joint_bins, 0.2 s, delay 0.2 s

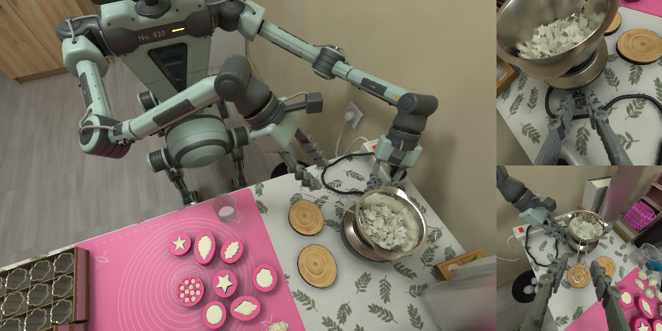R joints 83 -3 -56 74 -123 81 20, 654 217 204, 46 51 -73, 74 -67 0, 45. L joints 54 50 -27 71 -106 82 -37, 711 403 37, 47 -33 -82, -64 -76 -6, 23. Torso joints 234. Camera 833 21 626, -48 15 -86, 33 94 -2

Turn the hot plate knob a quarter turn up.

128 128 128 128 128 128 128 100 114 135 129 152 108 111 135 37 128
